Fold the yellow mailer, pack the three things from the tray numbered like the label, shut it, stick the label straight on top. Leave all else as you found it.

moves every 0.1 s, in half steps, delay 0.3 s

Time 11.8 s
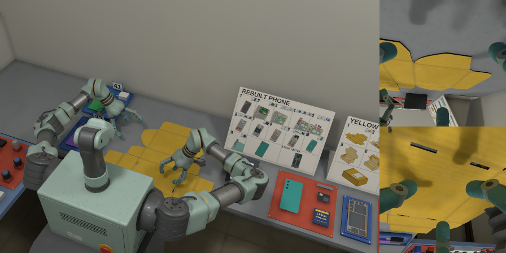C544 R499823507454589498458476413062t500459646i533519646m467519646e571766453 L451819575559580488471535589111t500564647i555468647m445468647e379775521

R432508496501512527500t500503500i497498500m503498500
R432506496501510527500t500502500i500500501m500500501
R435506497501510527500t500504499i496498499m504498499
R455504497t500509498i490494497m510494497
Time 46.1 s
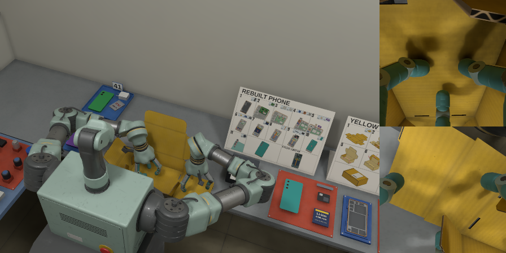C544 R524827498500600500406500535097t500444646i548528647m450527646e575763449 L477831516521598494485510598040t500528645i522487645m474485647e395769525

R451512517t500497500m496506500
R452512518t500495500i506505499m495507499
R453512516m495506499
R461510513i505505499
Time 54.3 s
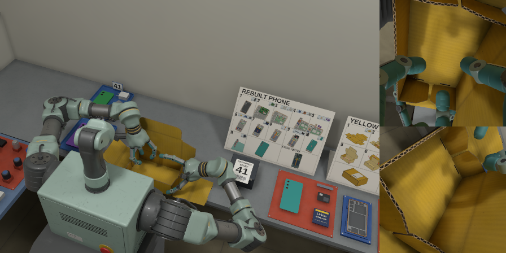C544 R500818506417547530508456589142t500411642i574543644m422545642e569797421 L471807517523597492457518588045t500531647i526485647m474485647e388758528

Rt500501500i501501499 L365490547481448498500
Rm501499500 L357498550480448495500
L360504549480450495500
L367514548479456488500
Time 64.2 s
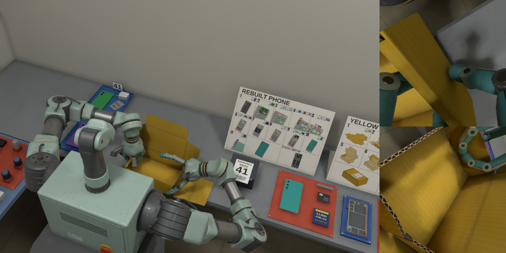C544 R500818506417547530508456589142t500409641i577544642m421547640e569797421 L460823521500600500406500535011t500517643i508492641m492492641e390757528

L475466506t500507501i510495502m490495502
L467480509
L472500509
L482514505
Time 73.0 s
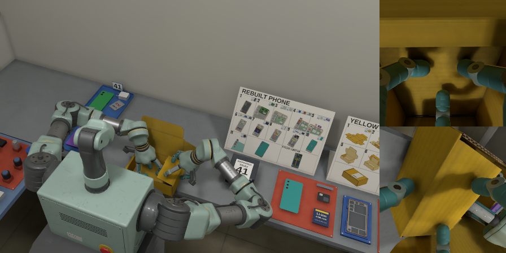C544 R503816505449583520422445530072t500456647i538522647m462523647e573782437 L478832515521598493485510598038t500527644i521487644m474485646e397762527

R492524503483500455500t500509499i490493498m509494498
R492528503483500455500t500512498i492494498m507495499
R495534502485500460500t500507500i499498501m500499502
R498538499487500466500t500505500i502500502m497501502
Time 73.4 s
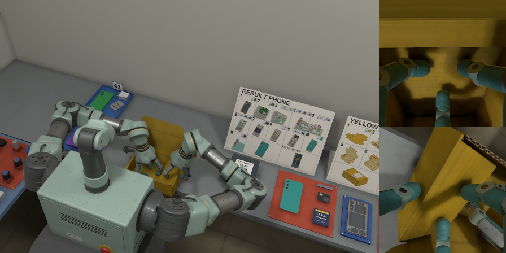C544 R503819505473596511411471534043t500466645i523514643m476514643e569774451 L478832515521598493485510598038t500527644i521487644m474485646e397762527

R501540498490500474500t500502500i505502503m494503503
R504536495491500481500
R505526494494500489500t500503499i501500500m499500500
R508516493t500505498i497497498m504497498
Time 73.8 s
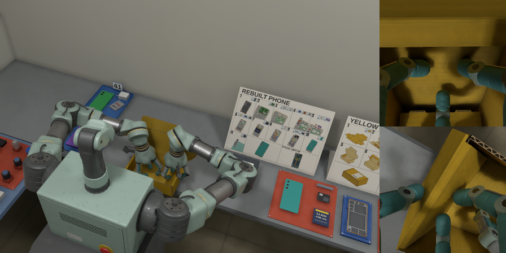C544 R503824505497600502407496536034t500469645i519512643m481512643e561768463 L478832515521598493485510598038t500527644i521487644m474485646e397763527

R509508495499500497500t500515495i485490493m516490493
R509506495t500516495i482489492m518489492
R511506494t500516495i483488492m517488492
R511508494t500517494i486487492m513488492
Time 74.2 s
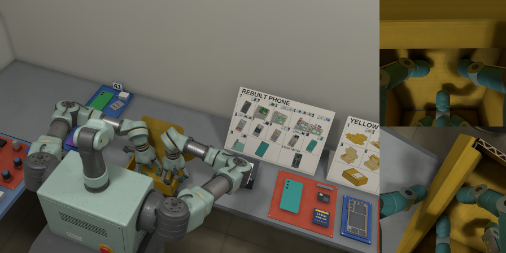C544 R504829505506600498407506536037t500472644i521513644m477514644e558768466 L478832515521597493486510598038t500527644i521487644m474485646e397763527

R511508494500500504500t500518493i488486492m512487492
R509506495502500510500t500518493i488486492m512486492
R506504496504500515500t500518492i489486491m511487492
R503502497508498517500t500517492i488487491m512488492
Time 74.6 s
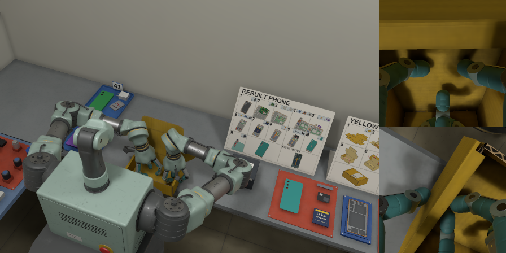C544 R505829504506600498407507536020t500477644i509512641m490513641e559768465 L478832515521597493486510598038t500527644i521487644m474485646e397763527

R501500498507498518500t500516493
R501500498507498518500i487491492
R501500498507500518500i487491491m512491492
R501500498507500518500i487490490
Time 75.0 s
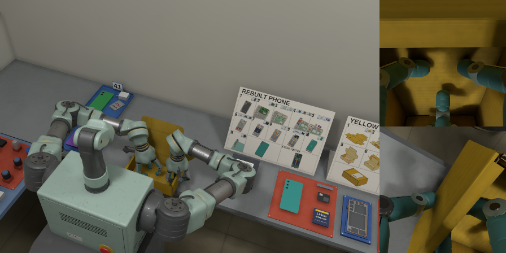C544 R507830504501600499407501536004t500485642i505505639m494505639e562770461 L478832515521598493485510598038t500527644i521487644m474485646e397763527

R501500498507500518500t500515493
R501500498507500518500m513490490
R501500498507500518500
R501500498508500517500
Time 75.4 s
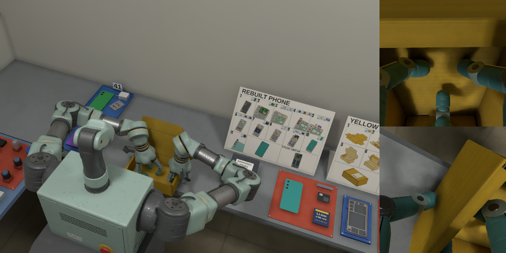C544 R507830504490599504407490536004t500486642i505506640m494506640e566773456 L478832515521598493485510598038t500527644i521487644m474485646e397763527

R501500498505500513500
R498500499502500505500
R496500500498500495500
R496502500493500482500
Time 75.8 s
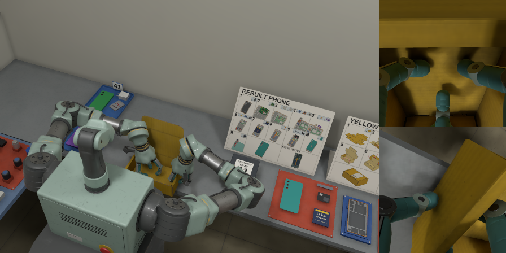C544 R507829503482598507408481535005t500486642i505507641m494507641e568776450 L478832515521598493485510598038t500527644i521487644m474485646e397763527

R493502501490498474500
R493502501488498473500
R493502501492500479500
hold
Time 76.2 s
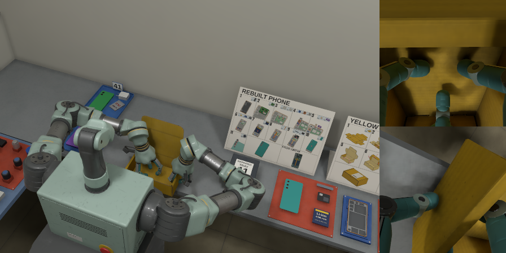C544 R507829503483598507408481536005t500487642i505507641m494507641e568775451 L478832515521598493485510598038t500527644i521487644m474485646e397763527

R498502499498500495500
R498500499
R498500499499498497500t500513493i488490491m511491491
R498500499499500497500t500511495i491492493m509492494
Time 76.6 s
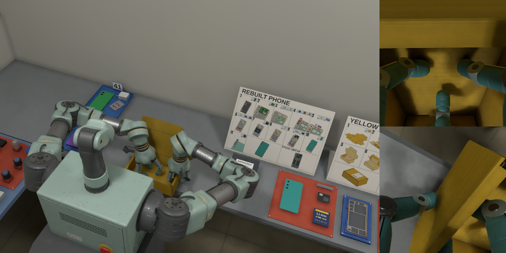C544 R507829504496600502407495536004t500486643i505506641m494506641e564771459 L478832515521598493485510598038t500527644i521487644m474485646e397763527

R496500500499500497500t500508497i494494496m505494496
R498500499499500497500t500505498i496496498m503496498
R498500499499500497500t500502499i499499499m501499499
R498496499499500497500t500501500i500500499m500501500
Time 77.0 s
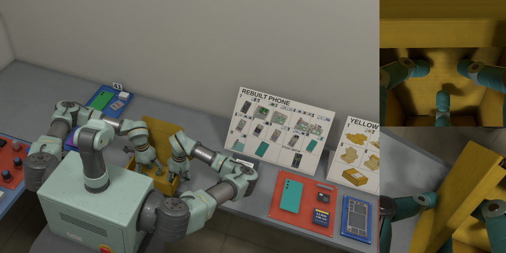C544 R507829504498600501407498536004t500486643i505506641m494506641e563770460 L478832515521598493485510598038t500527644i521487644m474485646e397763527

R498482499t500499500i501501500m499501500
R498464499t500501499i500499499m501499499
R498450499t500500499i500500499m500500499
R498442499t500498499i502501500m498501500
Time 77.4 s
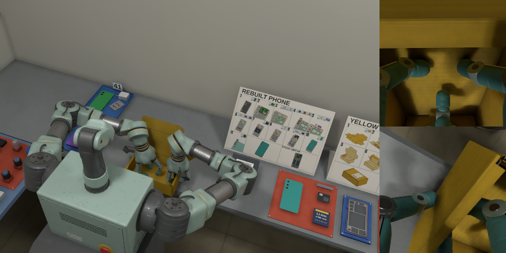C544 R507829504500600500407500536007t500485644i506507641m493507641e562770461 L478832515521598493485510598038t500527644i521487644m474485646e397763527

R498444499t500489501i513506503m489505503
R501444498t500490502i511504504m490504504
R506450496t500488502i515506504m485506504
R514454493t500495502
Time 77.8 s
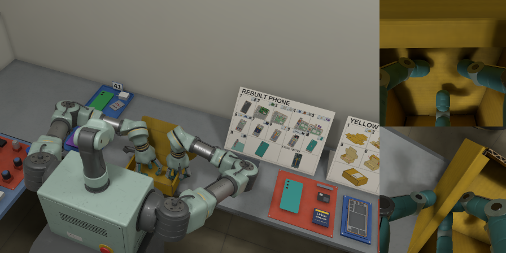C544 R507823504500600500407500536010t500483644i508508641m492508641e563766462 L478832515521598493485510598038t500527644i521487644m474485646e397762527

R525466489t500493501i510505502m489505502
R532480488i507503501
R526500490
R514516493i503501500m497501500
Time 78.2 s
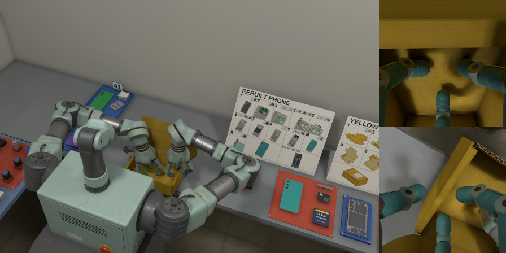C544 R507814503500600500407500536040t500470646i523514646m477514645e564760463 L478832515521598493485510598038t500527644i521487644m474485646e397763527

R504524495
R502524496
R503520497
R503524497
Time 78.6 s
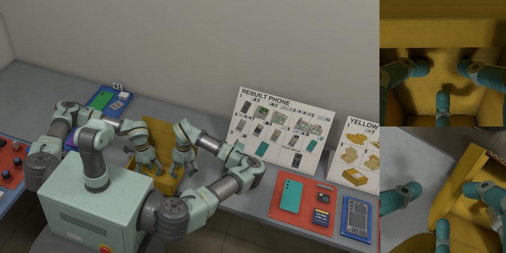C544 R512813502500600500407500536052t500465646i529517646m471517647e567759460 L478832515521598493485510598038t500527644i521487644m474485646e397763527

R505526498
Ri500500502m499501501
Rm499501502
R503522497i500501503
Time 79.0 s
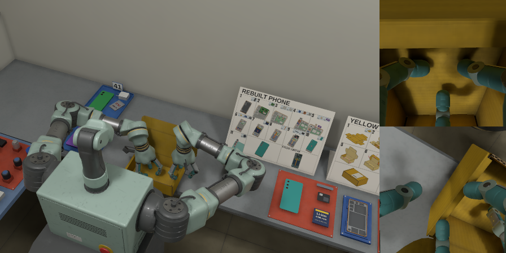C544 R512815502499600501407499536053t500465646i530517645m470517646e568761459 L478832515521597493486510598039t500527644i521487644m474485646e397763527

hold
Ri499501503
Rm498501502
R502520496t500503500i498500502m501500502 L498510495
R495504498i497499500m502499500 L495490496
R484488497t500507498i491495498m509495498 L494464495
R472486499t500512496i483491495m516491495 L490430493
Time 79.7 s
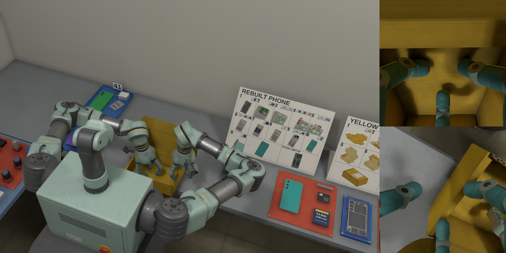C544 R512815502498600501407498536053t500465646i531517646m470517646e568761459 L478832515521597493486510598039t500527644i521487644m474485646e397763527

R462490501t500512496i484491494m516491494 L491398491t500502501i502499501m499499500
R468508499t500513496i485492494m515492494 L489380484e490424513
R477528498t500495504i505503505m495503505 L488376484
R490544498t500492504i509505506m491505506 L475386491i501500500
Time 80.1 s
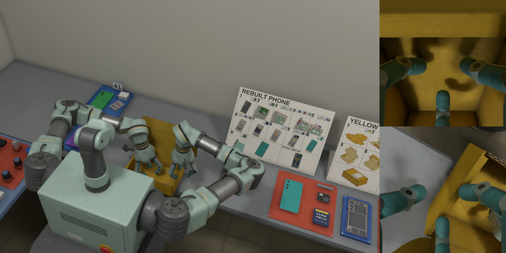C544 R510814502499600500407499536036t500473644i522513644m478512644e567760460 L478828515521598492485511598044t500530646i525485646m474485646e396760528

R498548499t500498502i502501503m498501503 L456404500501500503500
R501538498t500501501i501500502m499501502 L422432518502500505500
R501520498t500503501i498499501m502499501 L393456529503500508500
Rt500503501i499500501 L369474538502500510500
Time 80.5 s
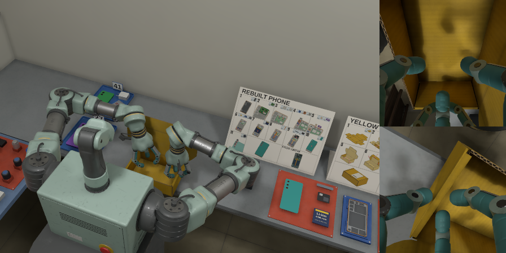C544 R506818502500600500407500536027t500476646i518510645m483510645e563763463 L475808513521597492486511598046t500531647i527485647m473484647e394747530

R501498498t500504500i496498500m504498500 L360482543503500512500
Rt500505500 L367486552503500512500
Rt500503499i497498499m503498499 L377486563503500512500
Rt500508497i490494495m510494495 L400488582504500511500
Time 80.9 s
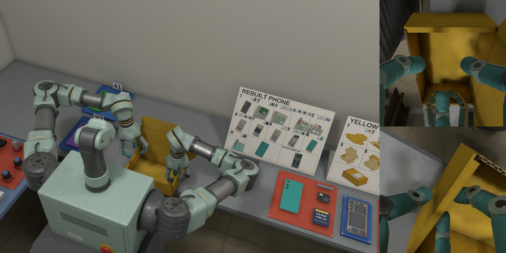C544 R506823502500600500407500536025t500479647i517510646m483510647e563766462 L460799517518598494485509598046t500531647i527485647m473484647e380740528

Rt500514493i483490490m517490490 L418486599505500513500
R502498496t500516492i481489488m519489488 L441488618505500513500
R504498500i488491492m512490492 L455486631507500514500
R510498517t500516492i490490493 L466488640505500513500
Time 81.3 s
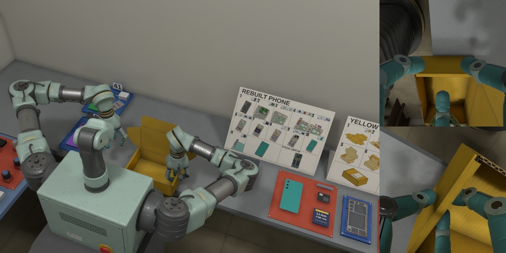C544 R506823502500600500407500536016t500483646i514508646m486508646e563766462 L441797526512599495485507599047t500531647i527485647m473484647e362736522

R515496540500502500500m510490493 L470488636506500511500
R523496565 L479490596505500509500
R529496583500504500500t500515492i491490493m509489493 L489494550
R533498593500504500500t500514493m508489493
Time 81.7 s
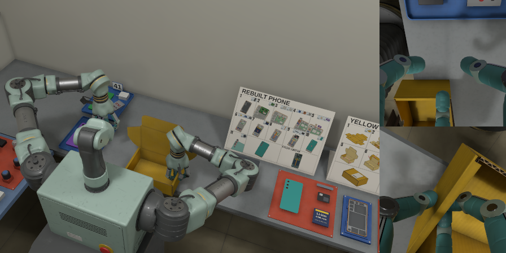C544 R507823503500600500407500536005t500485645i506506643m494506643e563766462 L429795549504600498484503599047t500531647i527485647m473484647e362732522

R535496594i492490494m507489494
R529496581502504501500t500513493i493490494m506489494
R524496563t500510495i494493496m505493496
R515498535t500504499i498498499m502497499
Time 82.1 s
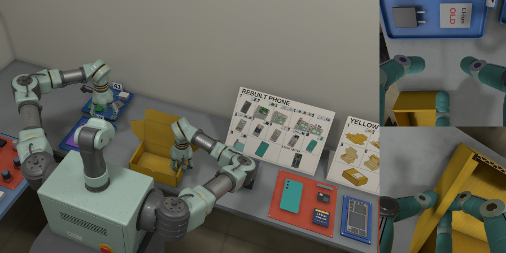C544 R511823516500600499407501537005t500485645i507505643m494506643e560764466 L426794562501600499484501599047t500531647i527485647m473484647e367730524

R506498516t500499500i500501500m500501500 L502496496
Rt500498500i502501500m498501500
Rt500499499
hold
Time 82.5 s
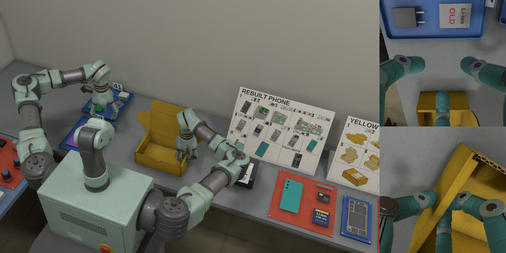C544 R515823527500600499408500539005t500484646i507505643m494505643e556762470 L426794562500600500484500599047t500531647i527485647m473484647e367730524

Rt500498500i503501500m497501500
R501496498t500497500m496502500
Ri502501500m497501500
Rt500499500i504502501m495502501
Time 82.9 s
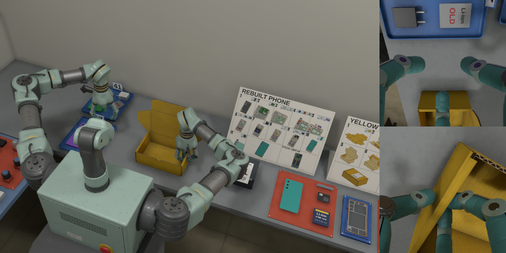C544 R515823528500600500408500539010t500482646i509506644m492507644e555762470 L426794562500600500484500599047t500531647i527485647m473484647e367730524

R499498497t500497500i508504502m492503502
Ri508504502m491503502
Rt500497501i506503502m493503502
Ri504502501
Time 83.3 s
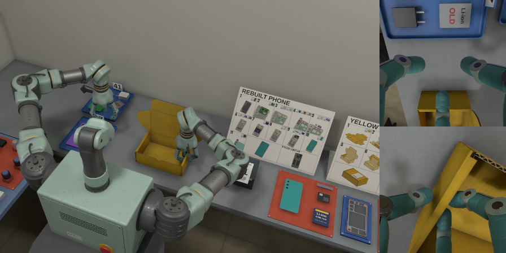C544 R515822529500600500408500539018t500479646i513508644m488509644e555761470 L426794562500600500484500599047t500531647i527485647m473484647e367730524

R501492498t500497501i504502501m496502501
R501468498t500498500
R502440496t500497500i504502500m497502500
R505420494
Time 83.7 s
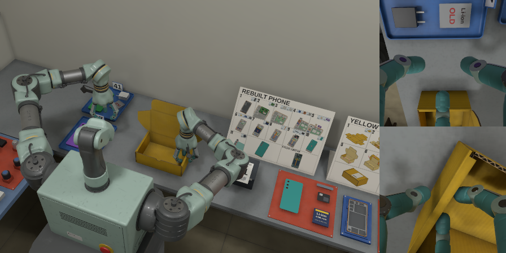C544 R515823529500600500408500539032t500475647i520512646m480512646e555762470 L426794562500600500484500599047t500531647i527485647m473484647e367730524

R514418489
R540428474504494506500m499500500
R569440459508486512500
R591452440510480517500
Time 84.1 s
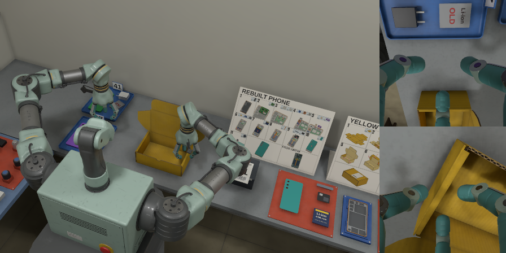C544 R515814528500600500408500539039t500472647i524514646m477514646e556757471 L426794562500600500484500599047t500531647i527485647m473484647e367730524

R594458428511478520500
R579462417511478520500
R561464409511478520500
R540466400512478518500
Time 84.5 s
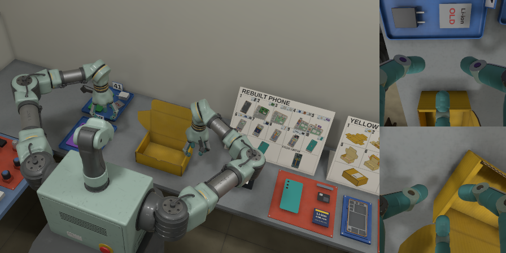C544 R526804522493600504405492532040t500472647i524514646m476514646e567751463 L426794562501600500484500599047t500531647i527485647m473484647e367730524

R526468398510478517500
R513476422
R505486459503492508500
hold
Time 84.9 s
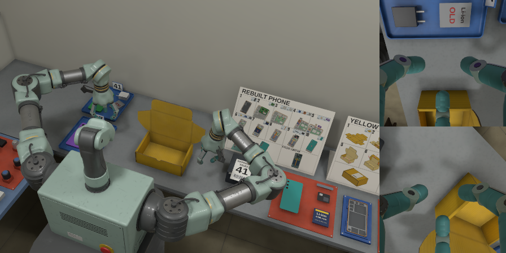C544 R536798507481598509404480519040t500472647i524514646m476514646e581752444 L426794562500600500484500599047t500531647i527485647m473484647e367730524

hold
hold
hold
hold
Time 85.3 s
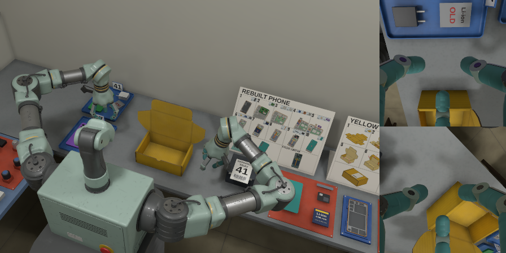C544 R537796499476597511404475513040t500472647i525514646m476514646e585752434 L427794562500600500484500599047t500531647i527485647m473484647e367730524

hold
L500496496
hold
hold
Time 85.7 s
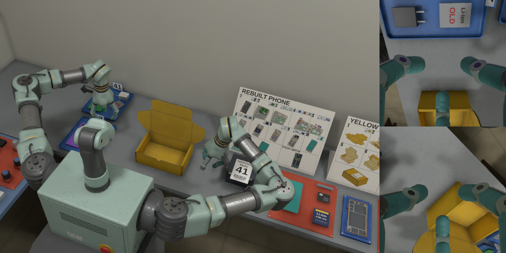C544 R537796500476597510404475513040t500472647i525514646m476514646e585752434 L426794562500600500484500599047t500531647i527485647m473484647e367730524

R499498497
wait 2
L496498498
B500500499
L493498497 B500501498
L494498495500498500500 B500501496
L490496493 B500502495
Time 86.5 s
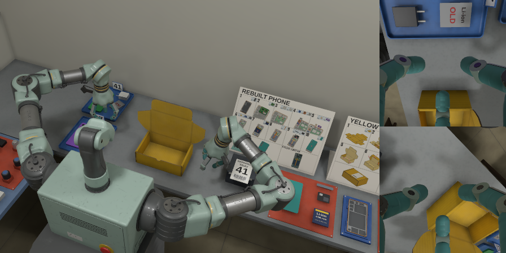C544 R537796500476597510404475513040t500472647i525514646m476514646e585752434 L426794562500600500484500599047t500531647i527485647m473484647e367730524

L488496492500496500500 B500502493
L486496492 B500503492
L482498492500496500500 B500503491
L480498491500496500500 B501504490
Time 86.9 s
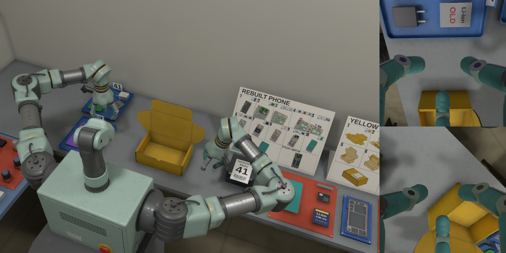C544 R537796499476597510404475514040t500472647i525514646m476514646e585752432 L427794562500600500484500599047t500531647i527485647m473484647e367730524

L478498490500494500500 B501504488
L476498489500494500500 B500504487
L474498489500492500500 B500504486
L473496486500492500500 B500505485
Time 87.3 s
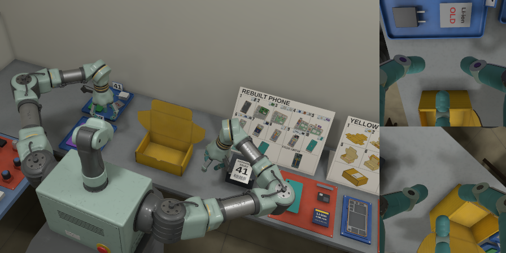C544 R538796497477597511405475517040t500472647i525514646m476514646e585752430 L426794562500600500485500599047t500531647i527485647m473484647e366730525

L472496485500492500500 B501506483
L469498486500492500500 B500506482
L465498484500492500500 B501506482
L463498485500492500500 B501506481
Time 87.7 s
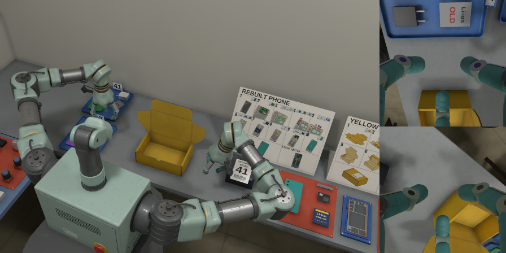C544 R540796494477597512405475520040t500472647i525514646m476514646e584752425 L427794562500600500484500599047t500531647i527485647m473484647e364731528

L463496484500490500500 B501507480
L461498485500490500500 B500507479
L460496482500490500500 B500507478
L458496481500490500500e468494483 B501507477
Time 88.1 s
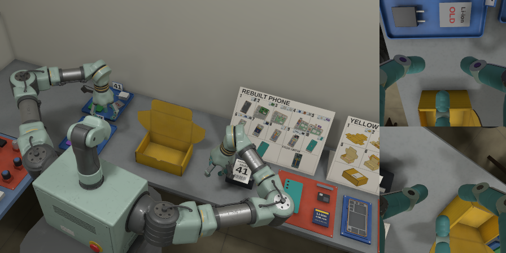C544 R542796490478597513407475525040t500472647i525514646m476514646e582752419 L427794562501600500485500599047t500531647i527485647m473484647e363731531

L459496479500488500500e468494483 B501508476
L458498481500488500500e466498483 B501508476
L455498482500488500500e462508483 B500508475
L453498479500488500500e460510482 B501508475
